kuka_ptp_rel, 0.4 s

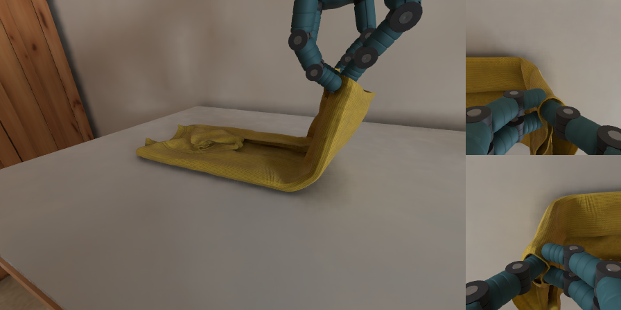R joints 145 36 -98 107 108 -77 5, 417 21 940, 17 -14 -98, 2 99 -14, 0, tips 0 -8 144, 12 7 146, -12 6 146. L joints 113 43 -65 81 -82 95 -26, 543 24 940, -5 -13 -99, -1 -99 13, 0, tips 0 6 144, 12 -6 145, -12 -6 145. Torso joints 392. Base. Head 24 26. Camera 181 37 948, 82 37 -44, 41 -91 0

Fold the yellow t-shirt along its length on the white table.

R: PTP_REL {A1 0.00, A2 0.15, A3 0.01, A4 0.19, A5 -0.03, A6 0.04, A7 0.06}
L: PTP_REL {A1 0.05, A2 -0.11, A3 -0.03, A4 -0.09, A5 -0.02, A6 0.02, A7 0.03}
L: GRIP(0.3)
SET_base({forward 0.0, left 55.6, turn_left 0.00})
